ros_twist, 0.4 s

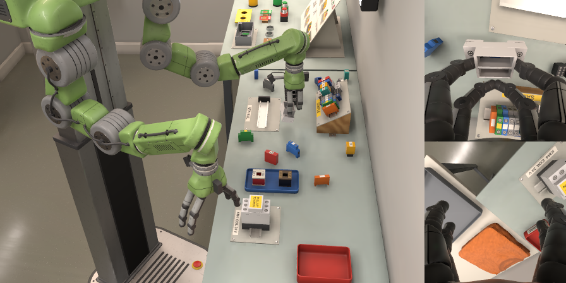R 486 -206 193, 0 0 -100, 35 94 0, 126, tips 18 -74 147, 18 74 147, -18 74 147, -18 -74 147. L 414 446 100, 1 0 -100, -52 85 0, 45, tips 18 30 146, 18 -31 146, -18 -5 146, -18 4 146. Base. Camera 1037 -947 1142, -46 64 -62, 84 53 -7

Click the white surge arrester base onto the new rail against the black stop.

right_twist: {linear: {x: -0.001, y: 0.000, z: 0.000}, angular: {x: 0.00, y: 0.00, z: 0.00}}
right_gripper: {position: 0.126}
right_thumb: {thumb_x: 0.000, thumb_y: 0.000, thumb_z: 0.000}
right_index: {index_x: 0.000, index_y: 0.000, index_z: 0.000}
right_middle: {middle_x: 0.000, middle_y: 0.000, middle_z: 0.000}
right_ring: {ring_x: 0.000, ring_y: 0.000, ring_z: 0.000}
left_twist: {linear: {x: -0.183, y: 0.109, z: 0.002}, angular: {x: 0.16, y: -0.11, z: 1.58}}
left_gripper: {position: 0.030}
left_thumb: {thumb_x: 0.000, thumb_y: 0.000, thumb_z: 0.000}
left_index: {index_x: 0.000, index_y: 0.000, index_z: 0.000}
left_middle: {middle_x: 0.000, middle_y: 0.000, middle_z: 0.000}
left_ring: {ring_x: 0.000, ring_y: 0.000, ring_z: 0.000}
cmd_vel: {linear: {x: 0.000, y: 0.000}, angular: {z: 0.000}}
